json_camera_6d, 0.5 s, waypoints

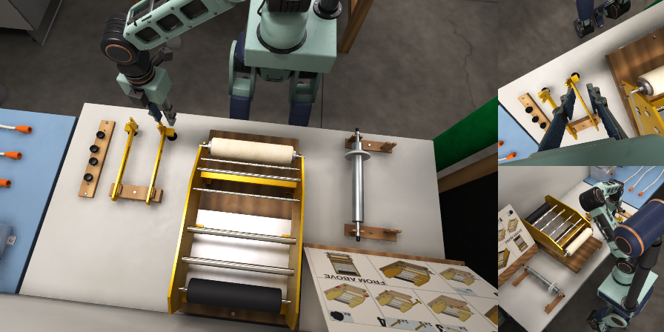R -234 -136 807, 1 36 93, 95 28 -11, 30. Base. Camera 871, 1 -33 -94
{"arm": {"position": [-0.234, -0.136, 0.807], "rotation": [0.304, -0.891, 0.337, 0.953, 0.282, -0.115], "gripper": 0.030}, "base": [0.000, 0.000, 0.000]}

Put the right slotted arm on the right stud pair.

{"arm": {"position": [-0.270, -0.139, 0.823], "rotation": [0.111, -0.937, 0.330, 0.994, 0.111, -0.019], "gripper": 0.030}, "base": [0.000, 0.000, 0.000]}
